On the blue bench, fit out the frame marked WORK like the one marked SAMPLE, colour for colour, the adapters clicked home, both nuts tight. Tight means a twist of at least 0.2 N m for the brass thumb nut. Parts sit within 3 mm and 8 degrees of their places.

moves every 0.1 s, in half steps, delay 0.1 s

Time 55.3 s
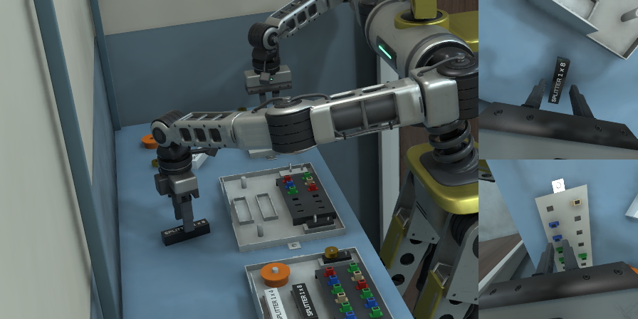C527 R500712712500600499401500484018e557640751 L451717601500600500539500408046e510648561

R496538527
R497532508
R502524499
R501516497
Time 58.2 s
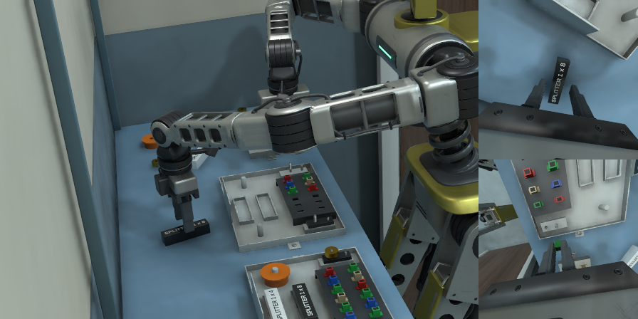C527 R510705659500600501401500484012e516641733 L451717601500600500539500408046e510648561

R541502369
R544506374
R538516393e452518372
R527530426e476522409
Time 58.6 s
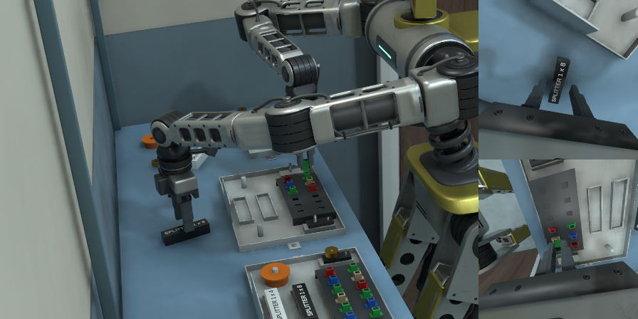C527 R518706632500600501401500484012e496644703 L451717601500600500539500408046e510648561

R515536459e491522451
R507532483
R501524497
R498516501
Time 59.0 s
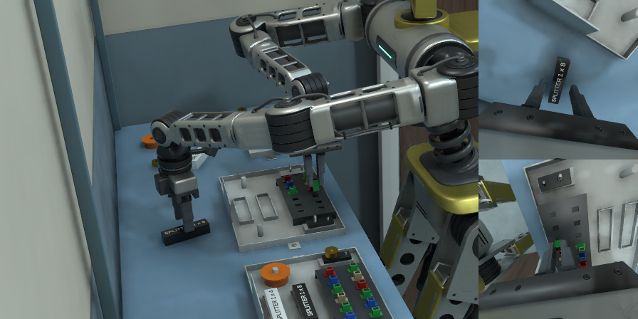C527 R521713624500600500401500484012e493648690 L451717601500600500539500408046e510648561

R498510501
hold
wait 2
R500502500
R500508500
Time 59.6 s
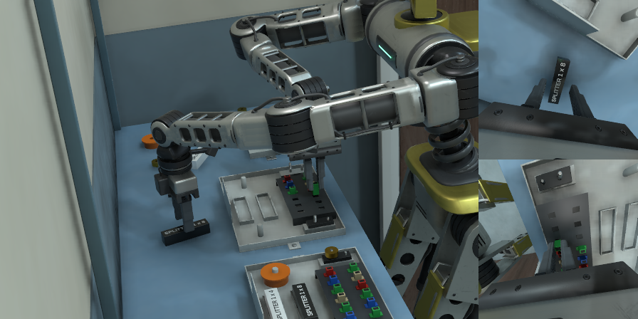C527 R521715624500600500401500484012e493650690 L451717601500600500539500408046e510648561

R500516500
R500522500
R500522500
R500520500
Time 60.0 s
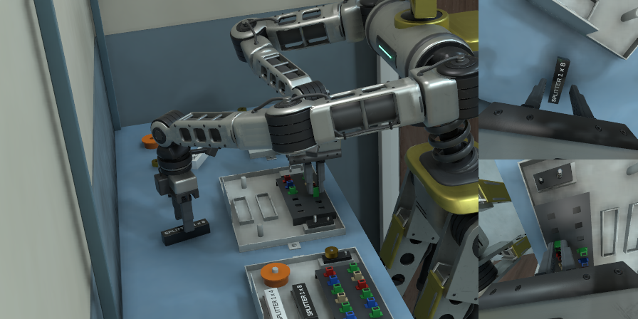C527 R521718624500600500401500484012e493651690 L451717601500600500539500408046e510648561

R500518500
R500520500
R500520500
hold
hold
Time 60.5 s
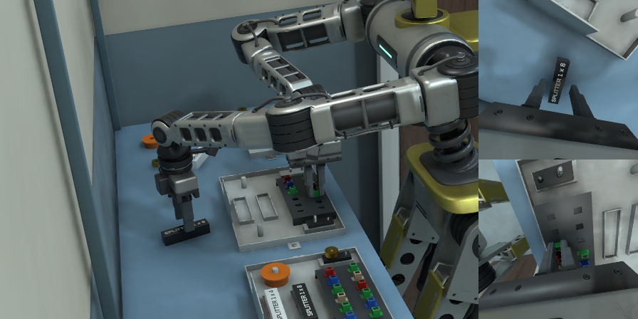C527 R521719624499600500401499484012e493652690 L452717601500600500539500408046e510648561

R500508500
R500496500
R500494500
hold
hold
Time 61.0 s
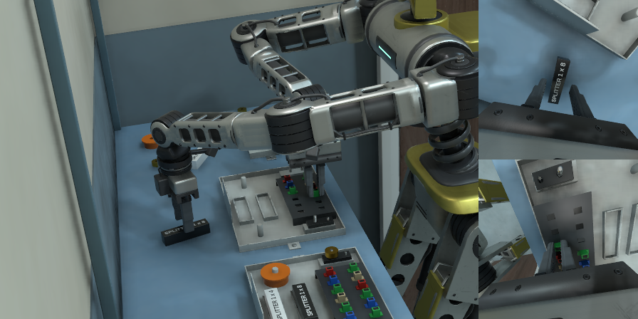C527 R521719624500600500401500484012e493652690 L451717601500600500539500408046e510648561

hold
R500496500500500500510
R500498500500500500506
R501496502
R500490504
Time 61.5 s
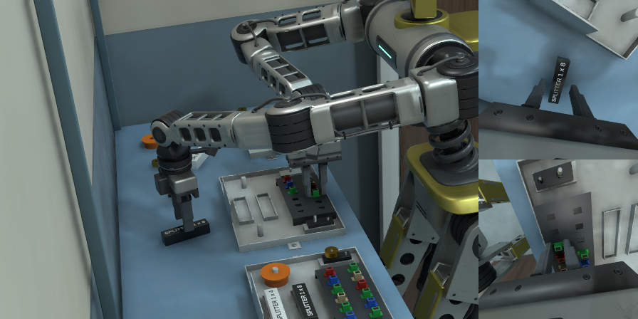C527 R521718624500600500401500484018e493652690 L451717601500600500539500408046e510648561

R493472517
R482456536
R469458567
R458470593
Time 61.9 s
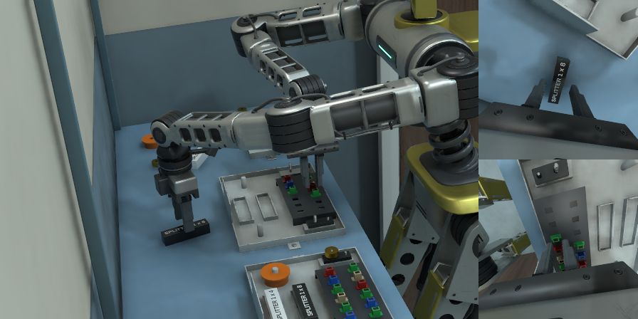C527 R519713628500600500401500484018e494648695 L451717601500600500539500408046e510648561

R452484608
R449492611
R448496614
R448500614
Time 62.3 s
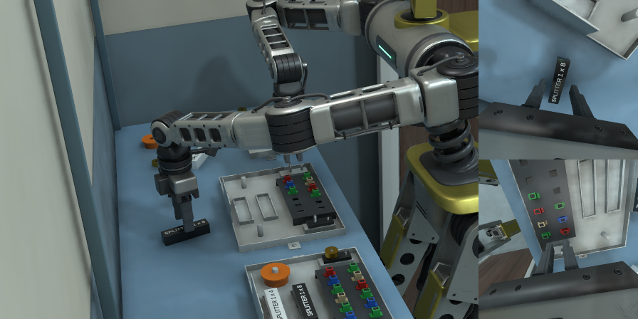C527 R509708649500600499401500484018e505643721 L451717601500600500539500408046e510648561

R448502614
R450506613
R451512610
R453520602
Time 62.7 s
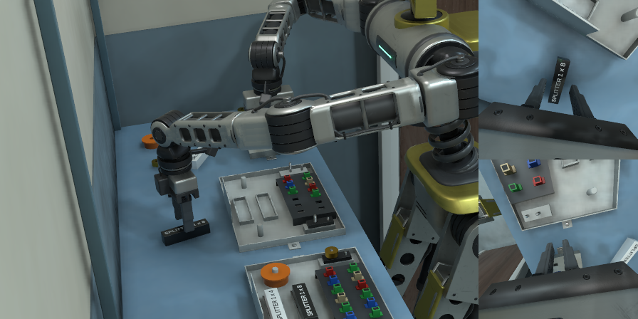C527 R498709673500600499401500484018e525641740 L451717601500600500539500408046e510648561

R463530577
R478540549
R489540523
R497534508
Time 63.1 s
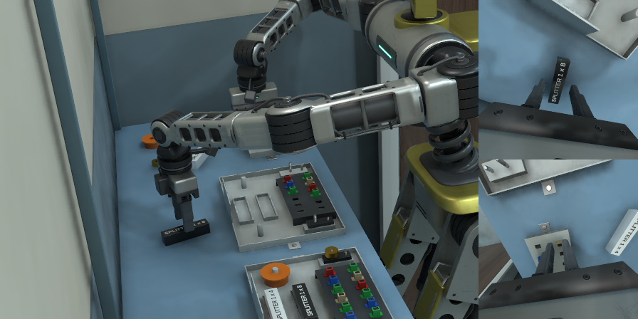C527 R491715690500600500401500484018e534642745 L451717601500600500539500408046e510648561

R499524498
R499516498
hold
hold
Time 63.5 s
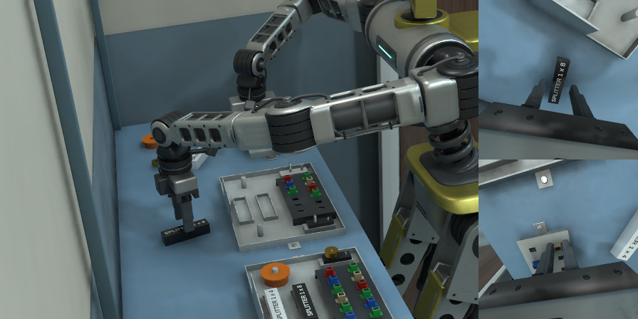C527 R490720691500600500401500484018e534643744 L451717601500600500539500408046e510648561

hold
R500504500500500500490
hold
R500504500
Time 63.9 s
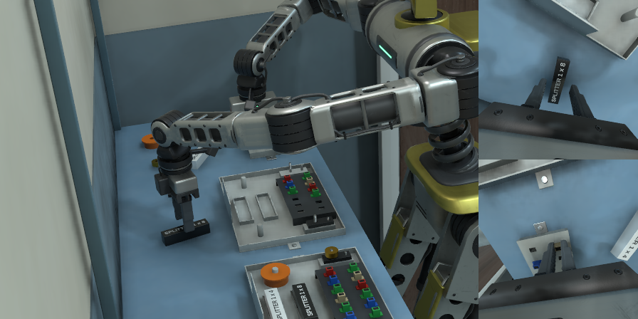C527 R490720691500600500401500484012e534643744 L452717601500600500539500408046e510648561

hold
R500492500500500500496
R500474500
R502454490e501484502
R507446474
R516452447
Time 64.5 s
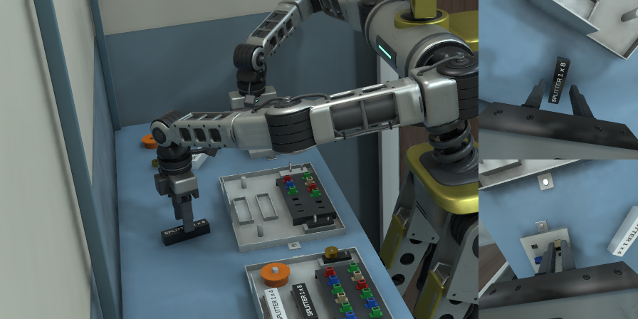C527 R490715690500600500401499484012e534642745 L451717601500600500539500408046e510647561

R523462417
R530474395e425494458
R532484387e412490442
R533492384
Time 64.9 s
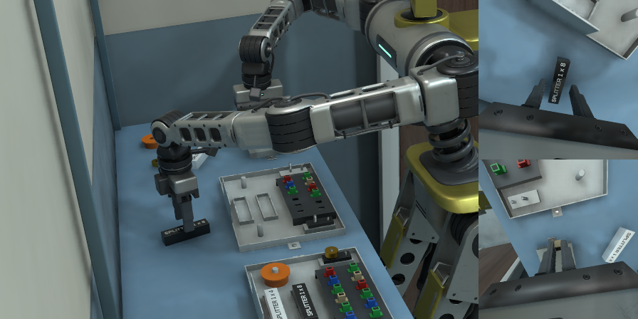C527 R495707674500600500401500484012e524640739 L451717601500600500539500408046e510648561

R532496383
R534500382
R533502384
R532508387
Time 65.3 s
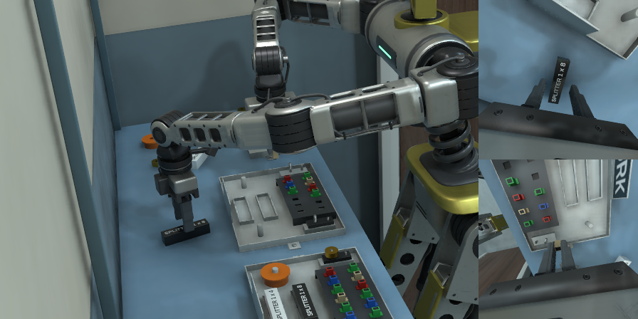C527 R502706650500600501401500484012e505640721 L451717601500600500539500408046e510648561

R531512390e447510383
R526518406
R520524434
R512528462
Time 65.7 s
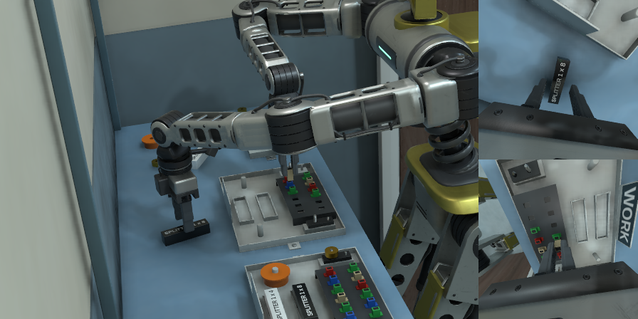C527 R509708627500600501401500484012e494643697 L451717601500600500539500408046e510648561

R503528485
R501524497
R498516501
R498510501
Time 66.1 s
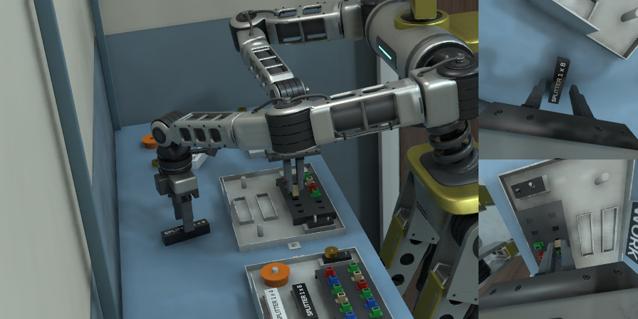C527 R510714622500600500401500484012e493647691 L451717601500600500539500408046e510648561

hold
hold
hold
R500502500
R500508500
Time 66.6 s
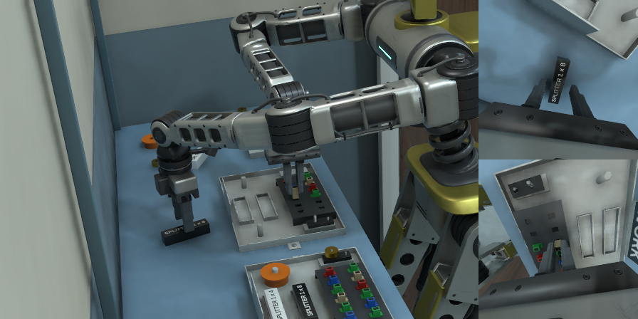C527 R510715622500600500401500484012e493647691 L451717601500600500539500408046e510648561

R500516500
R500522500
R500522500
R500520500
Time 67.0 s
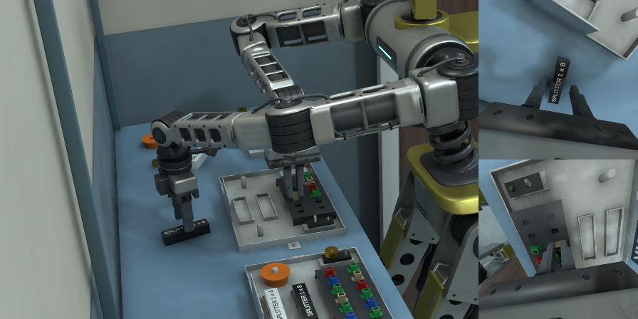C527 R510718622500600500401500484012e493649691 L451717601500600500539500408046e510648561

R500518500
R500520500
hold
hold
R500508500
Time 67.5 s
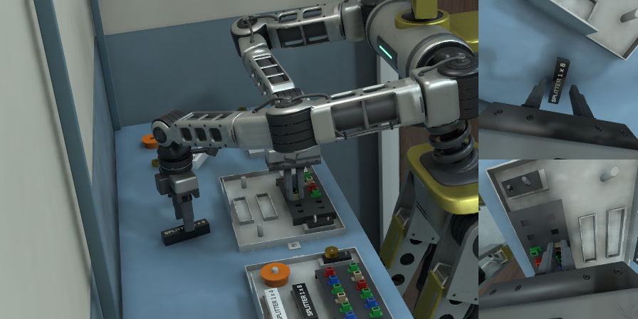C527 R510719622499600500401499484012e493650691 L452717601500600500539500408046e510648561

R500498500
R500496500
hold
hold
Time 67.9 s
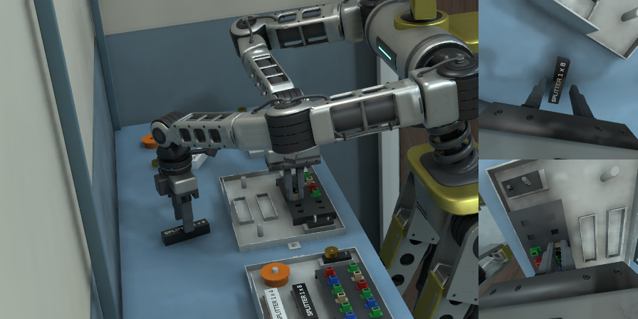C527 R510719622500600500401500484012e493650691 L451717601500600500539500408046e510648561

hold
R500496500500500500510
R500498500500500500506
R500496500
R500490504
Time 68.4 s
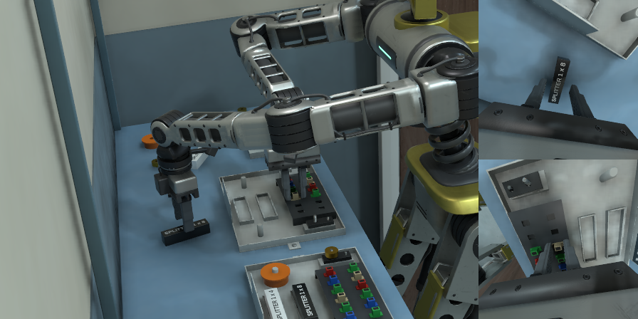C527 R510718622500600500401500484020e493649691 L451717601500600500539500408046e510648561

R499470521
R496454545
R492456581
R489470611
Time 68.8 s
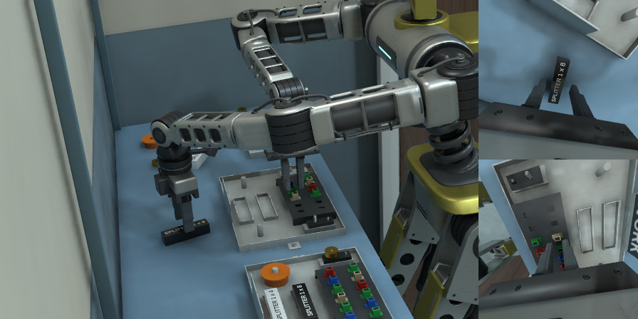C527 R509713627500600500401500484018e494646696 L451717601500600500539500408046e510648561

R488484627
R488492630e584480630
R486498631
R486500631
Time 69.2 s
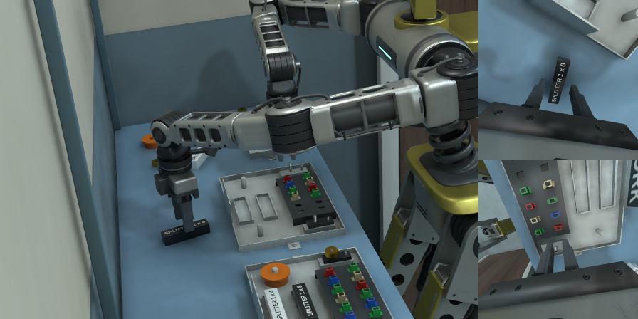C527 R507708652500600499401500484018e507641723 L451717601500600500539500408046e510648561

R487502632
R489504632
R488512630
R488520621
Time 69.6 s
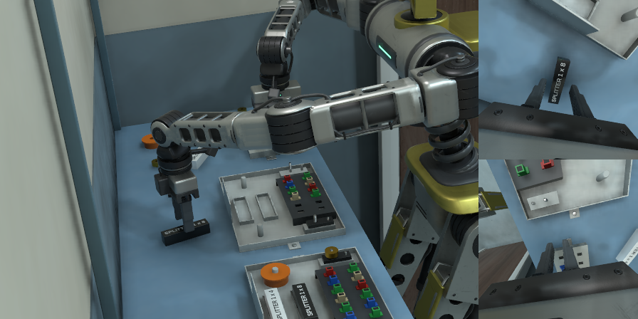C527 R504708680500600499401500484018e534641745 L451717601500600500539500408046e510648561

R489532593
R493540562
R497540529
R500534509
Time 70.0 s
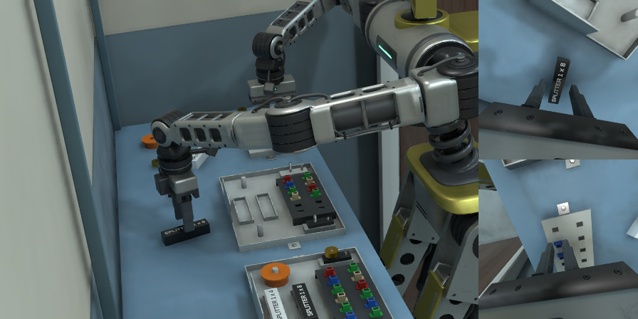C527 R502715700500600499401500484018e550641750 L451717601500600500539500408046e510648561

R500524500
R500514500
R500508500
hold
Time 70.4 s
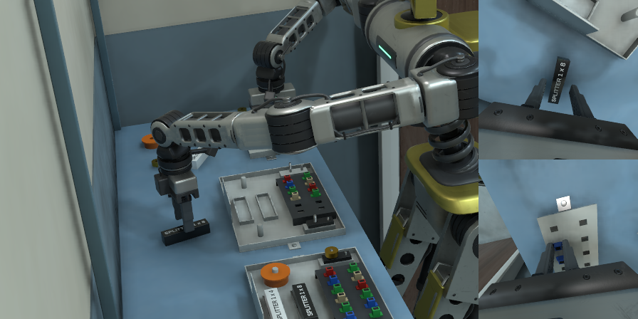C527 R502720701500600500401500484018e550641750 L451717601500600500539500408046e510648561

hold
R500502500500500500490
hold
hold
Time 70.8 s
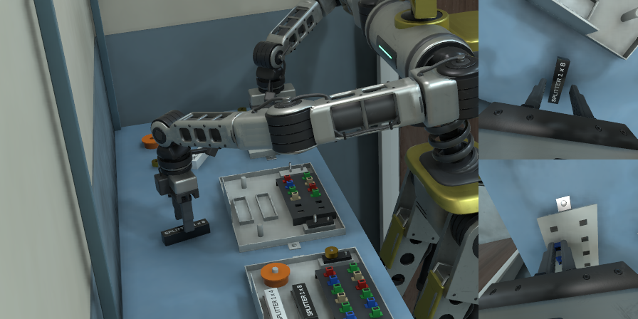C527 R502720701500600500401500484012e549641750 L451717601500600500539500408046e510648561

hold
R500492500500500500496
R500472500
R502454490
R506448472
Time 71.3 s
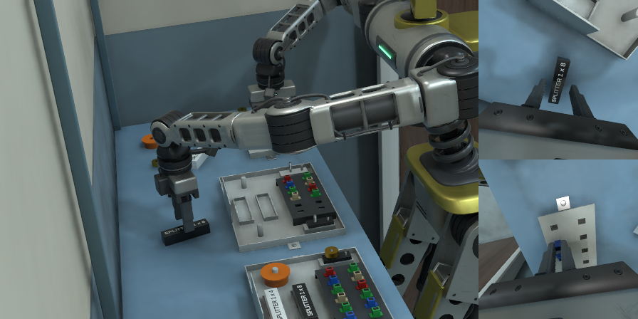C527 R502716701499600500401499484012e550641750 L451717601500600500539500408046e510648561

R514454444
R521464413
R525474391e407496471
R528482383e385494455
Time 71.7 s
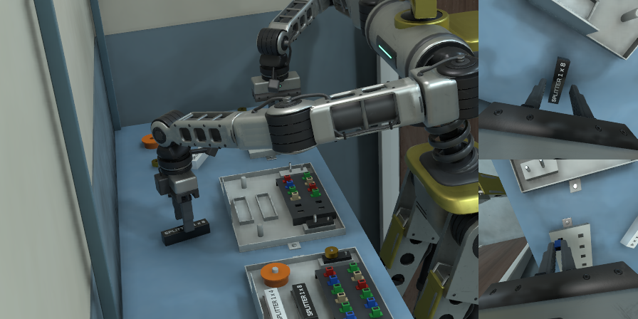C527 R505707687499600500401499484012e545641749 L451717601500600500539500408046e510648561

R528490383e378494437
R528496383e376498420
R529498380e379500400
R530500379e387506385
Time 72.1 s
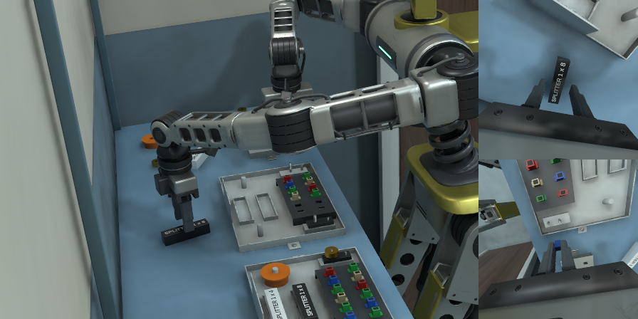C527 R511705662499600501401499484012e519640736 L451717601500600500539500408046e510648561

R529502380e401506373
R529504380
R528506383
R528512387
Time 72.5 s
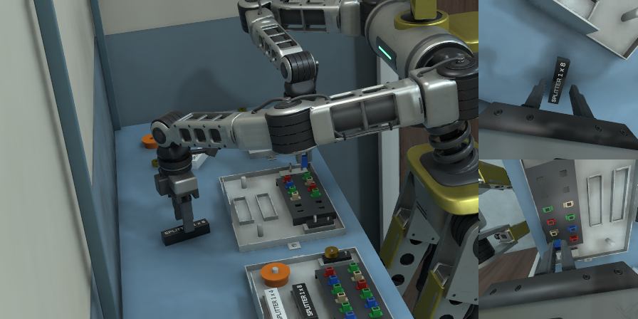C527 R517706637500600501401500484012e498641708 L451717601500600500539500408046e510648561

R523518405
R518524430
R510528459
R503528483
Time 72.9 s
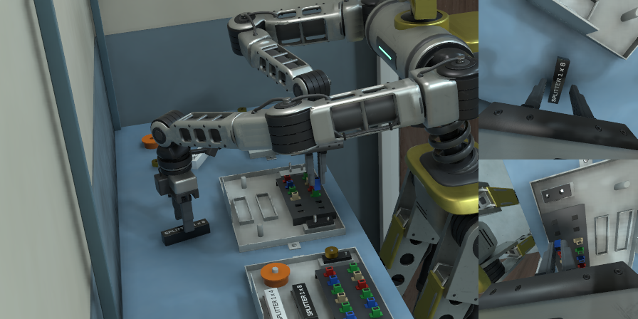C527 R522710619500600501401500484012e492645684 L451717601500600500539500408046e510648561

R500522496
R500516500
R501510502
R498504501
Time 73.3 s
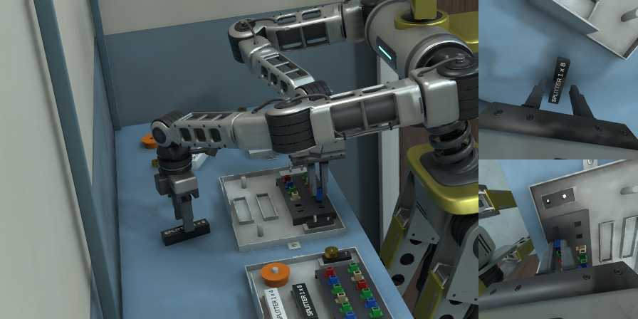C527 R522714617500600500401500484012e492648682 L451717601500600500539500408046e510648561

hold
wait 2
R500502500
R501508502
R501516502
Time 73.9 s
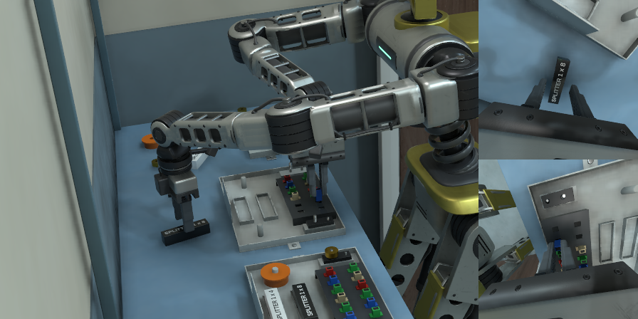C527 R522715617500600500401500484012e492649682 L451717601500600500539500408046e510648561

R500524500
R500528500
R500524500
R500522500
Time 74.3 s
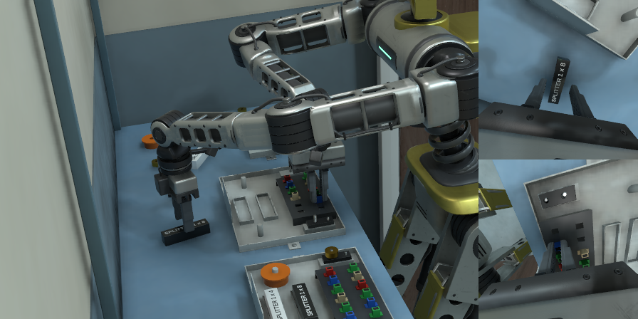C527 R522719618500600500401500484012e492651682 L451717601500600500539500408046e510648561

hold
hold
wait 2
R501508502
R501496502
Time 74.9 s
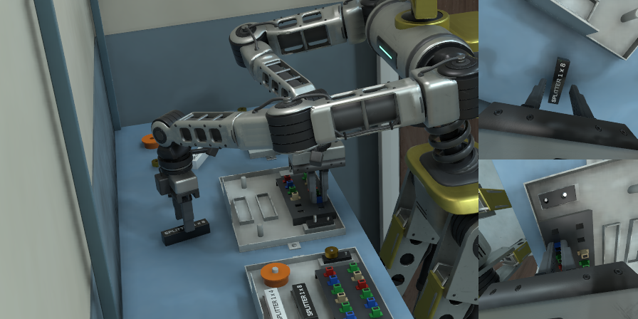C527 R522719618499600500401499484012e492651682 L452717601500600500539500408046e510648561

R501494502
hold
hold
hold
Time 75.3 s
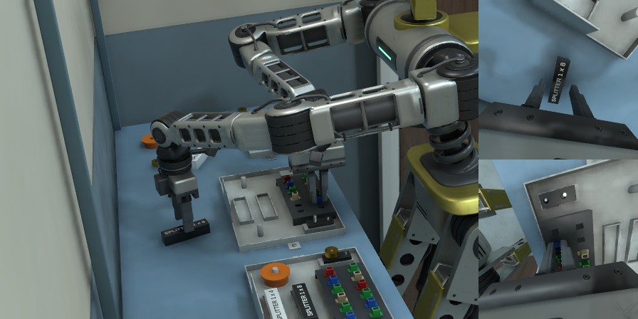C527 R522719618500600500401499484012e492651682 L451717601500600500539500408046e510648561

R500496500500500500510
R500498500500500500506
R501496502
R500488504
